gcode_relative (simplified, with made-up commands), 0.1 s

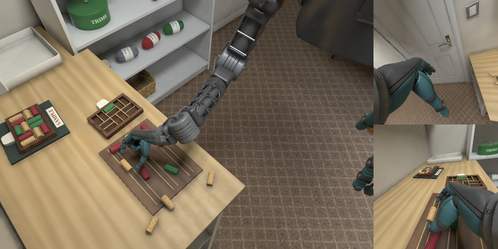R 558 -449 56, 66 -17 -73, -24 -97 0, 44, tips 15 6 124, 15 87 126, 6 43 74, -10 40 66. L 493 54 454, 5 -11 -99, -98 -19 -3, 96, tips 15 12 123, 21 -106 124, 4 -106 125, -13 -107 122. Base. Camera 808 -76 817, -49 -30 -82, -52 85 -1

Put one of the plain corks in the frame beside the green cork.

T1 G91 G1 X1.2 Y-1.0 Z-3.0 A0.0 B0.0 C0.0 S42.6
T1 M100 (thumb) 0.0 2.5 0.0
T1 M100 (index) 0.0 -3.3 0.0
